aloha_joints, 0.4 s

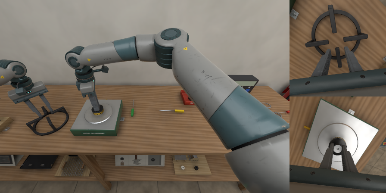R joints 103 -1 -104 75 -73 80 161, 623 111 105, 0 0 -100, -100 -4 0, 23. L joints 89 46 -90 75 -91 89 -121, 705 397 54, 0 0 -100, -50 87 0, 42. Torso joints 690. Base. Head -15 40. Camera 139 -19 544, 74 -19 -65, -25 -97 0
[1.555, 0.811, -1.565, 1.309, -1.583, 1.562, -2.119, 0.33, 1.804, -0.017, -1.818, 1.307, -1.280, 1.391, 2.804, 0.18, 0.690, 0.000, 0.000, 0.000, -0.255, 0.702]

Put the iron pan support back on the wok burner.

[1.554, 0.811, -1.565, 1.307, -1.582, 1.562, -2.122, 0.02, 1.805, -0.017, -1.820, 1.307, -1.278, 1.391, 2.822, 0.33, 0.690, 0.000, 0.000, 0.000, -0.254, 0.701]
